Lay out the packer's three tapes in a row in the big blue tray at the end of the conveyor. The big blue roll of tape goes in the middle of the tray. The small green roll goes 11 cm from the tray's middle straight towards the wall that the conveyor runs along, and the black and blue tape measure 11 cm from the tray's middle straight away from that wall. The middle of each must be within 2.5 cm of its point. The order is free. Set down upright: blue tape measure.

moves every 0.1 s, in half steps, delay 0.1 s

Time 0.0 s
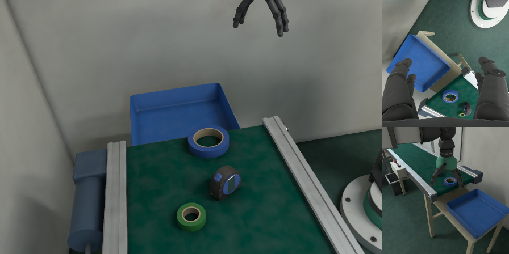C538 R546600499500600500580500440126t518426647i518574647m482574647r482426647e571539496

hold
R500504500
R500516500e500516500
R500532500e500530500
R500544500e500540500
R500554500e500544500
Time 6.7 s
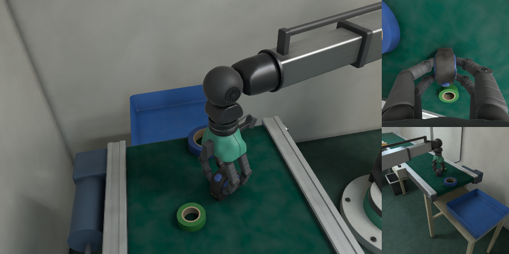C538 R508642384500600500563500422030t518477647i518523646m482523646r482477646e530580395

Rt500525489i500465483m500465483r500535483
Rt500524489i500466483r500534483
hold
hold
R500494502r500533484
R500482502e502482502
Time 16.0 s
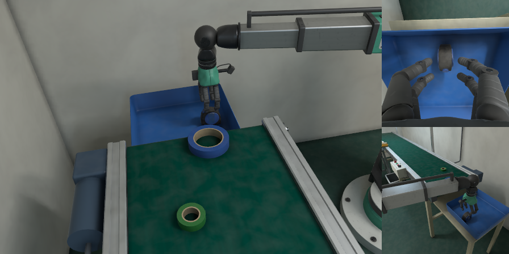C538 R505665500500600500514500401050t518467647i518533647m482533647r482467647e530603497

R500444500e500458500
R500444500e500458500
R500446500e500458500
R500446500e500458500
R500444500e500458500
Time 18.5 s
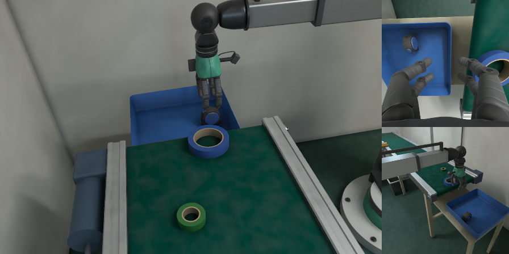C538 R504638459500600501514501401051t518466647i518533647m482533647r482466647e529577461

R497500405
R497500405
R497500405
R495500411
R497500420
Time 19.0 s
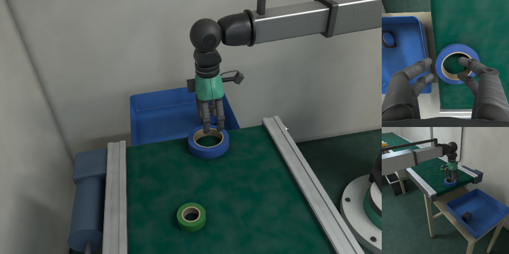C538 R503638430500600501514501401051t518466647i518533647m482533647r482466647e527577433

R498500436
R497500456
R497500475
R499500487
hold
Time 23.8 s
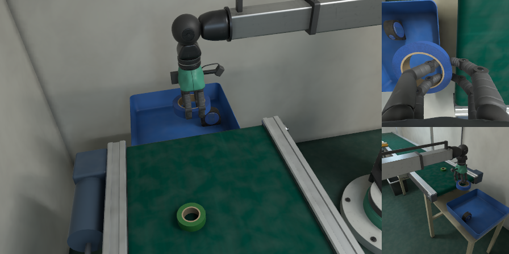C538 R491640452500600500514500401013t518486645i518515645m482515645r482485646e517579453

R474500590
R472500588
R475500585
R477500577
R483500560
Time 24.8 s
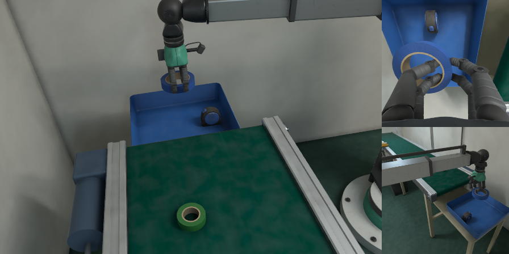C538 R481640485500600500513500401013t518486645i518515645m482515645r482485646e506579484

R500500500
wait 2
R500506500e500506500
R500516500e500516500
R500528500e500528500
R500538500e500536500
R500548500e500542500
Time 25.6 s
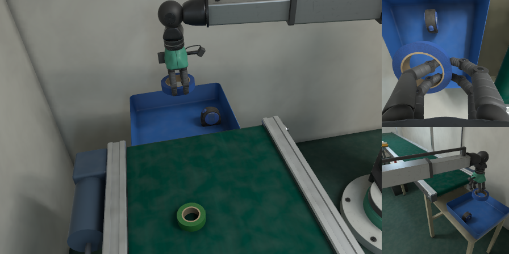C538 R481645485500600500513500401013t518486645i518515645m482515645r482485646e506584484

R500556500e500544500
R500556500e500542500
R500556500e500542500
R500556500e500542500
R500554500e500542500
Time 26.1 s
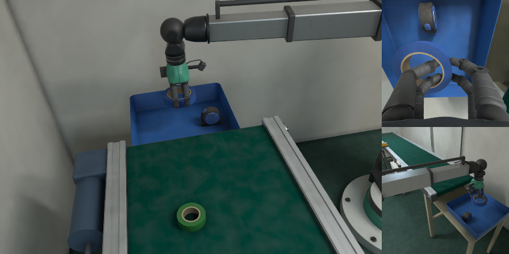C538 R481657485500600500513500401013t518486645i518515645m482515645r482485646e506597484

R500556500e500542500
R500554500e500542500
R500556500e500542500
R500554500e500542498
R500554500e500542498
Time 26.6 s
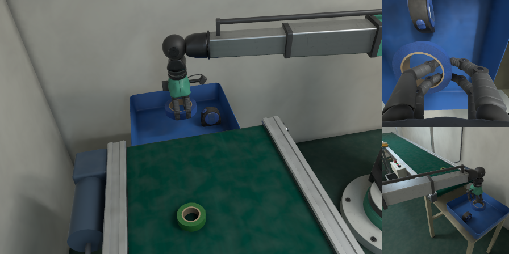C538 R481670485500600500513500401013t518486645i518515645m482515645r482485646e506610484

R500554500e500542498
R500556500e500542500
R500554500e500542500
R500550500e500542500
R500540500e500542500
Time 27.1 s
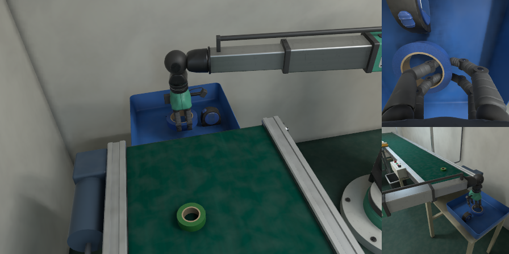C538 R481682485500600500513500401013t518486645i518515645m482515645r482485646e506622484

R500526500e500528498
R500510500e500510498
hold
hold
Rt500512495i499481492m499482493r499520492
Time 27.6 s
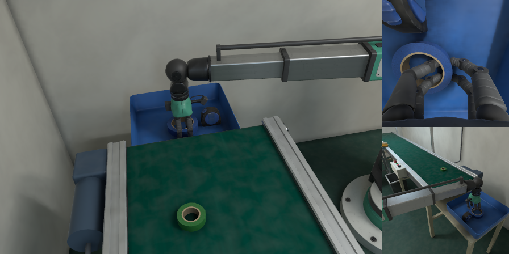C538 R481687485500600500513500401013t518486645i518515645m482515645r482485646e506626484

Rt500501500i500498500m500498500r500502500
Rt500499500i500501500m500501500r500499500
Rt500498500i500502500m500502500r500498500
Rt500497499i500503499m500503499r500497499
Rt500493500i500507500m500507500r500493500
Rt501491500i500509500m500509500r500491500
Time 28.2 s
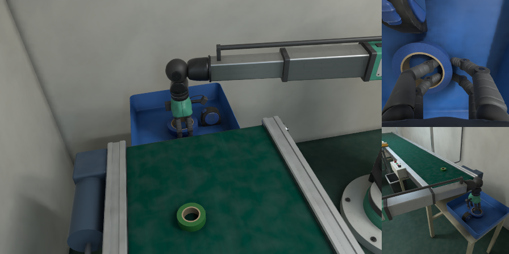C538 R481687485500600500513500401020t518482645i518518646m482518646r482481646e506626484

Rt501493501i500507501m500507501r500493501
hold
Rr500499500
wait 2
R500498500
R500490500e500490500
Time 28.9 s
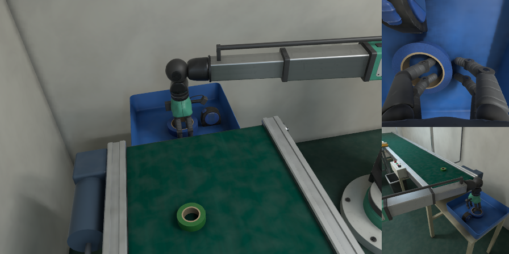C538 R481687485500600500513500401036t519474646i518526647m482526646r482474646e506625484

R500480500e500480500
R500468500e500468500
R500458500e500460500
R500448500e500456500
R500444500e500456500
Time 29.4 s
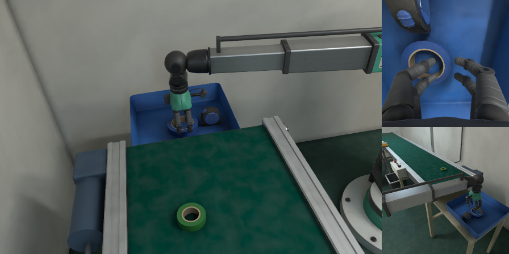C538 R481678485500600500513500401036t519474646i518526647m482526646r482474646e506616484

R500444500e500458500
R500444500e500458500
R500444500e500458500
R500446500e500458500
R500444500e500458500
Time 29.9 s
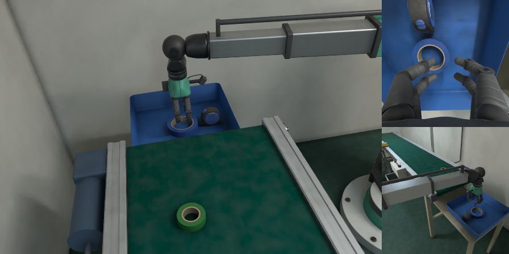C538 R481666485500600500513500401036t519474646i518526647m482526646r482474646e506606484

R500444500e500458500
R500444500e500458500
R500442500e500458500
R500444500e500458500
R500444500e500458500
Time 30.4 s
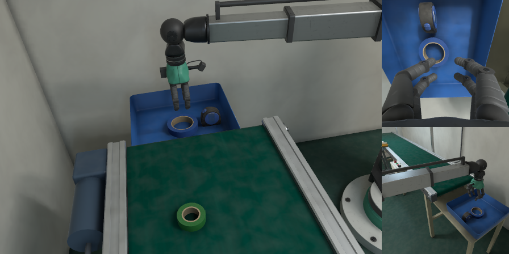C538 R481654485500600500513500401036t519474646i518526647m482526646r482474646e506594484

R500444500e500458500
R500446500e500458500
R500452500e500458500
R500462500e500462500
R500478500e500478500
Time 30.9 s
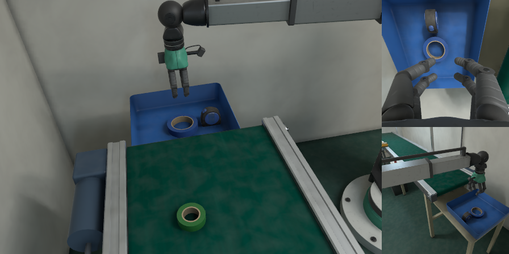C538 R481641485500600500513500401036t519474646i518526647m482526646r482474646e506579484

hold
hold
hold
hold
R501500478t500493500i500507500m500507500r500493500
R502500453t500485500i500516500m500516500r500484500
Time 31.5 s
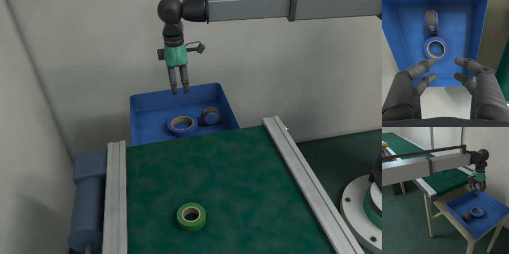C538 R481640485500600500513500401036t519474646i518526647m482526646r482474646e506579484

R503500429t500481500i500520500m500520500r500480500
R505500413i500515500r500485500
R505500405
R505500403
R506500401
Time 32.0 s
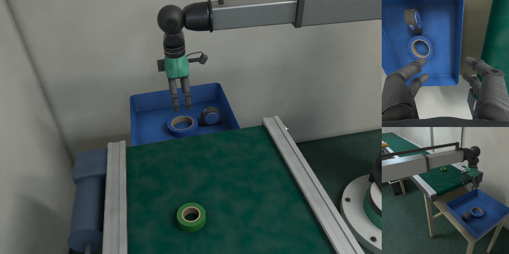C538 R482640465500600500513500401075t519455646i518545647m482545647r482455647e507578466

R506500401
R506500401
R504500400
R504500400
R505500403
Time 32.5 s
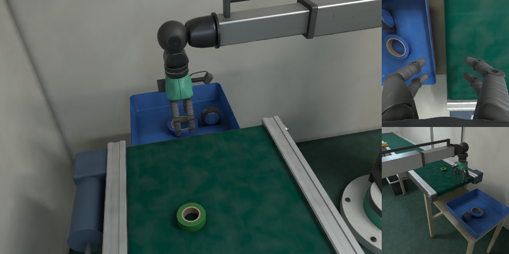C538 R484640435500600500513500401076t519454646i518546647m482546646r482454647e508578436

R505500403
R504500400
R504500400
R506500401
R505500403
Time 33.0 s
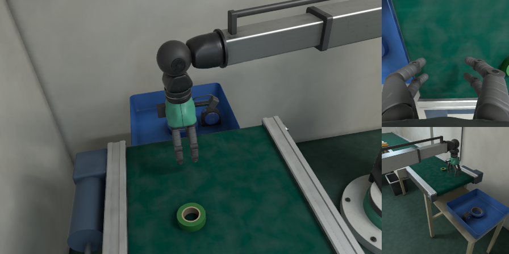C538 R485640410500600500513500401076t519454646i518546647m482546646r482454647e509578417

R505500403
R506500401
R506500401
R504500407
R504500417
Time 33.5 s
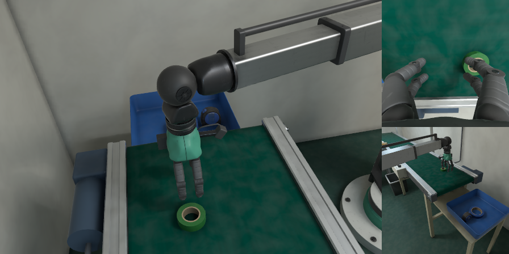C538 R487640379500600500513500401076t519454646i518546647m482546646r482454647e510578387

R502500435
R502500455
R502500472
R501500488500498500500
R498500498
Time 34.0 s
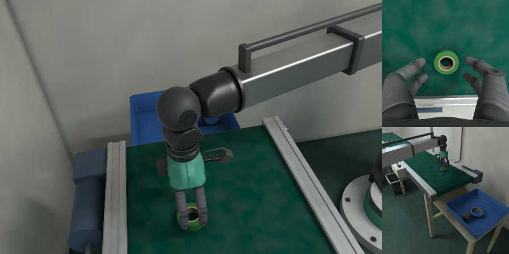C538 R488640366500600500514500401076t519454646i518546647m482546646r482454647e510578377

R500500500
hold
hold
R500502500
R500510500e500512502
R500526500e500526502
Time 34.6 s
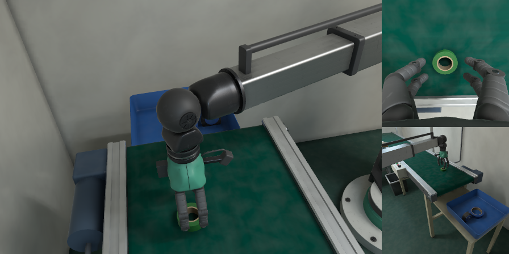C538 R488641365500600500514500401076t519454646i518546647m482546646r482454647e510579377

R500538500e500538502
R500540500e500538502
R500528500e500528502
R500512500
hold
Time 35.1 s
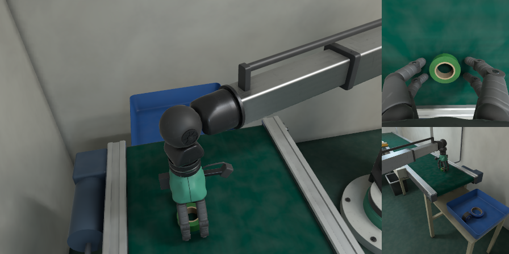C538 R488649365500600500514500401076t519454646i518546647m482546646r482454647e510587377

hold
Rt500505500i500495500m500495500r500505500
Rt500512500i500488500m500488500r500512500
Rt500512500m500488500r500512500
Rt500512500i500488500m500488500r500512500
hold
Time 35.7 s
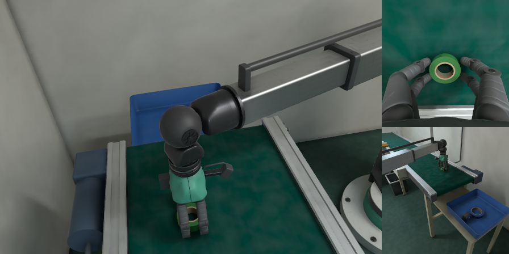C538 R488649365500600500514500401055t519465646i518536647m482536647r482464647e510587377

Rt500507499i500489498m500489498r500511498
Rt500516495i500476493m500476493r500524493
Rt500525491i500464486m500463486r500536486
Rt500526491i500464485m500464486r500537485
Rt499524492i500464486r500536486
hold
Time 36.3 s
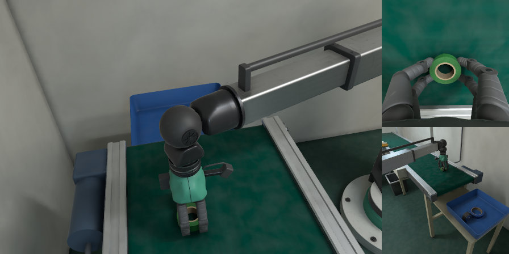C538 R488649365500600500514500401043t519471646i518530646m482530646r482470646e510587377

hold
R500498500
R500488500e500488502
R500474500e500474502
R500462500e500464502
R500464500e500464502
R500476500e500476502
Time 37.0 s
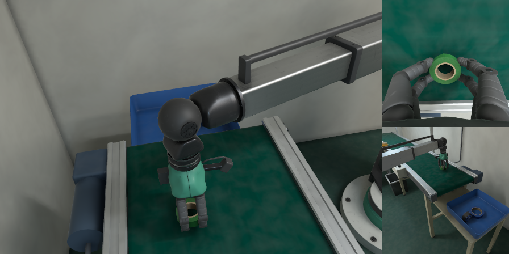C538 R488643365500600500514500401043t519471646i518530646m482530646r482470646e510580377

hold
hold
hold
hold
R493500523
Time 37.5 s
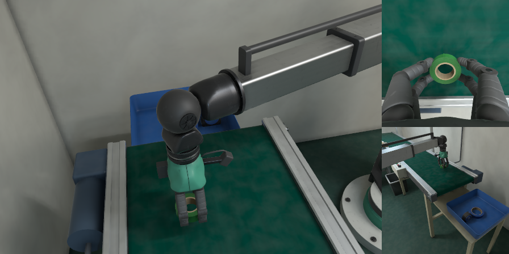C538 R488641365500600500514500401043t519471646i518530646m482530646r482470646e510579377

R487500548
R480500573
R476500591
R473500603
R473500603
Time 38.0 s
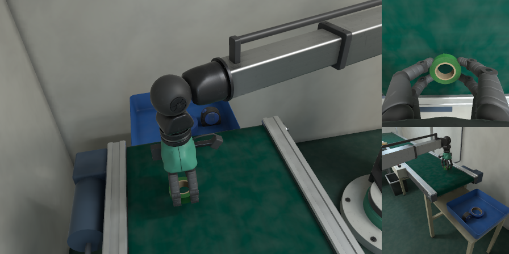C538 R483641384500600500514500401043t519471646i518530646m482530646r482470646e505579396

R471500602
R470500606
R470500606
R471500604
R473500603
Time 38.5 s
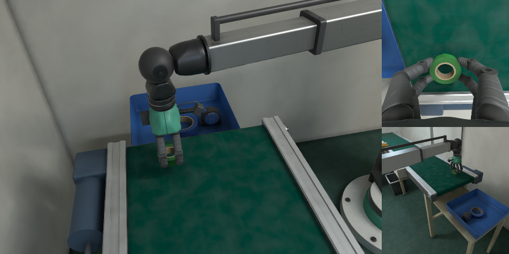C538 R475641410500600500514500401043t519471646i518530646m482530646r482470646e499579417

R473500605
R471500604
R471500604
R473500605
R473500605
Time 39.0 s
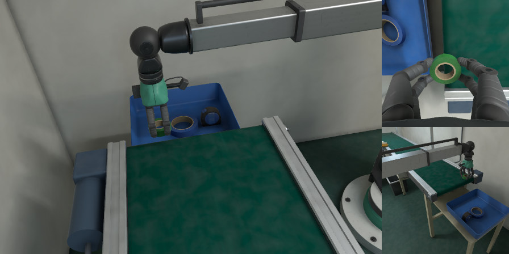C538 R467641439500600500514500401043t519471646i518530646m482530646r482470646e492579443

R471500604
R471500604
R471500604
R473500603
R474500599
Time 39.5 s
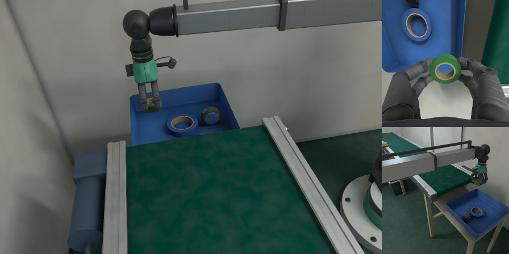C538 R459641468500600500514500401043t519471646i518530646m482530646r482470646e484579469

R476500589
R480500569
R487500548
R492500527
R495500511
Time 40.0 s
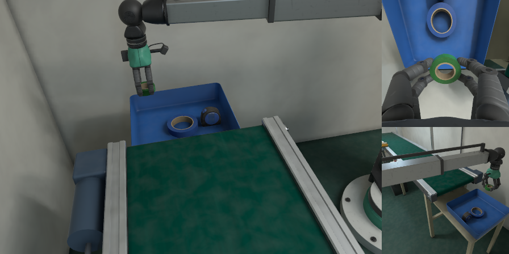C538 R453641490500600500514500401043t519471646i518530646m482530646r482470646e478579489

R499500504
R500500502500502500500
hold
R500500500
hold
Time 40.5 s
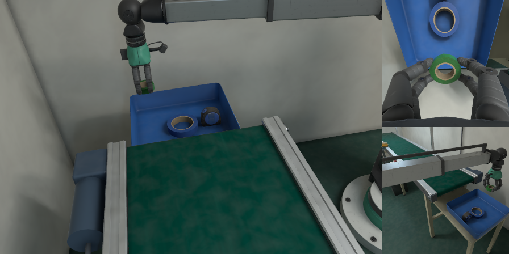C538 R452641492500600500514500401043t519471646i518530646m482530646r482470646e477579490

R500506500e502506500
R500516500e502516500
R500528500e502528500
R500538500e502536500
R500548500e502542500
R500556500e502544500
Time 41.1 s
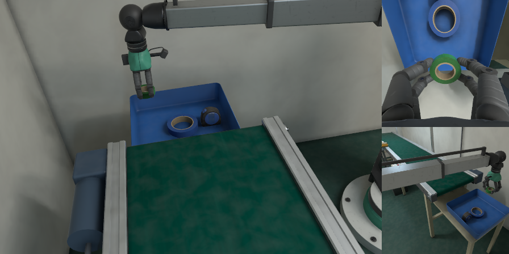C538 R452648492500600500514500401043t519471646i518530646m482530646r482470646e477587490

R500556500e502544500
R500554500e502542500
R500556500e502542500
R500556500e502542500
R500558500e502542500
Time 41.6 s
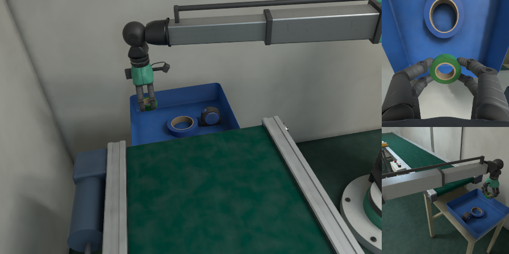C538 R452659492500600500514500401043t519471646i518530646m482530646r482470646e477597490

R500556500e502542500
R500554500e502542500
R500556500e502542500
R500556500e502542500
R500556500e502542500
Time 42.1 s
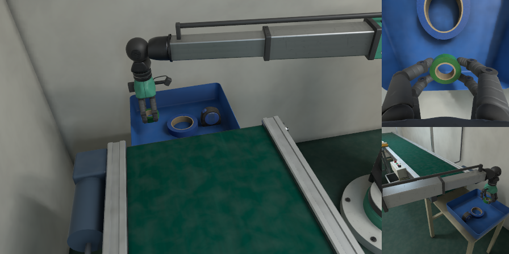C538 R452673492500600500514500401043t519471646i518530646m482530646r482470646e477612490

R500554500e502542500
R500556500e502542500
R500550500e502542500
R500542500e502542500
R500528500e502528500
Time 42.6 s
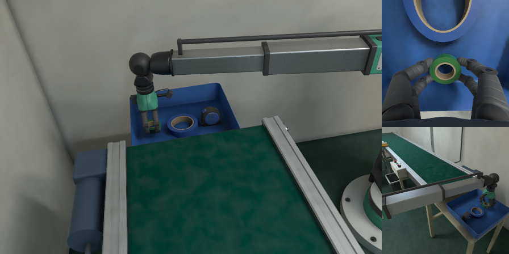C538 R452685492500600500514500401043t519471646i518530646m482530646r482470646e477625490

hold
hold
R500500500
hold
hold
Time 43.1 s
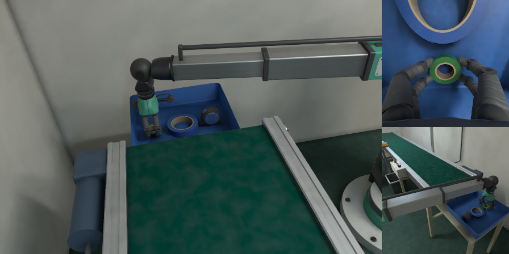C538 R452687492500600500514500401045t519470646i518531646m482531646r482469646e477626490

Rt500514496i500479494m500480494r500521494
Rt500501500i500498500m500498500r500502500
Rt500499500i500501500m500501500r500499500
Rt500497500i500502500m500502500r500498500
Rt500497500i500503500m500503500r500497500
Rt500494500i500506500m500505500r500494500
Rt499494500m500506500r500494500
Rm500504500r500496500
hold
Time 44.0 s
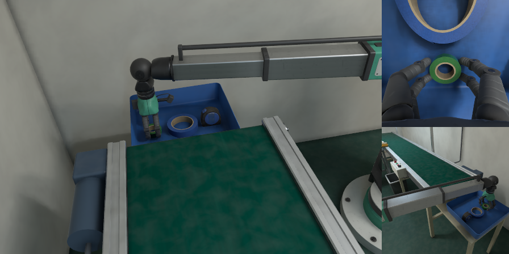C538 R452687492500600500514500401058t519463646i518537646m482537646r482463646e477626490

hold
Rt500500501
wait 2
R500498500
R500492500e502492500
R500480500e502480500
R500468500e502468500
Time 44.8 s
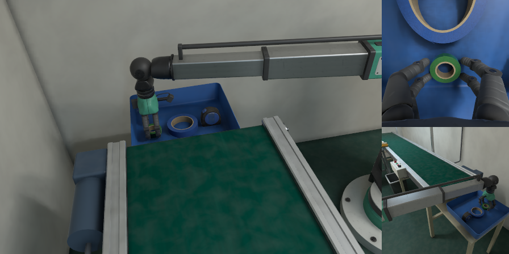C538 R452685492500600500514500401060t518462647i518538646m482538646r482462646e477624490

R500458500e502460500
R500450500e502458500
R500444500e502456500
R500444500e502458500
R500442500e502458500
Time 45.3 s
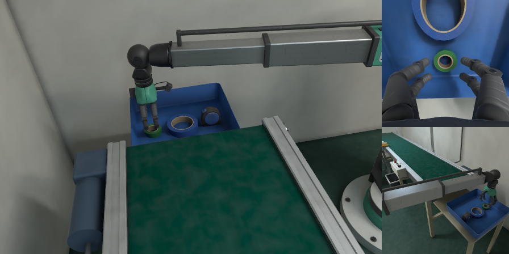C538 R452673492500600500514500401060t518462647i518538646m482538646r482462646e477612490

R500444500e502458500
R500444500e502458500
R500442500e502458500
R500444500e502458500
R500442500e502458500
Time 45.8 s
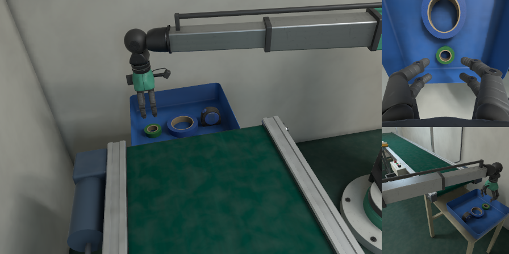C538 R452661492500600500514500401060t518462647i518538646m482538646r482462646e477599490

R500446500e502458500
R500442500e502458500
R500444500e502458500
R500444500e502458500
R500446500e502458500
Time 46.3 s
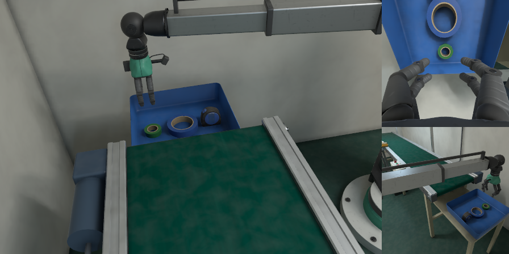C538 R452650492500600500514500401060t518462647i518538646m482538646r482462646e477589490

R500450500e502458500
R500460500e502460500
R500476500e502476500
hold
hold
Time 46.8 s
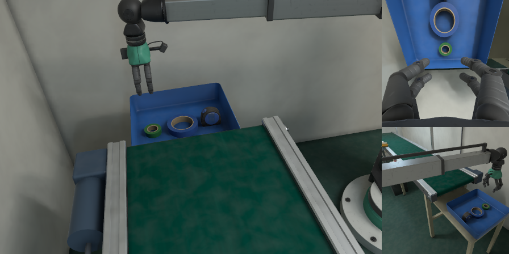C538 R452640492500600500514500401060t518462647i518538646m482538646r482462646e477579490

hold
hold
hold
hold
hold
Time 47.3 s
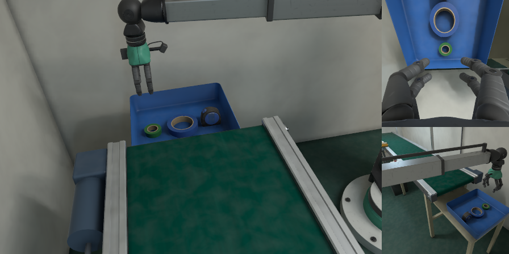C538 R452640492500600500514500401060t518462647i518538646m482538646r482462646e477579490

hold
hold
hold
hold
hold
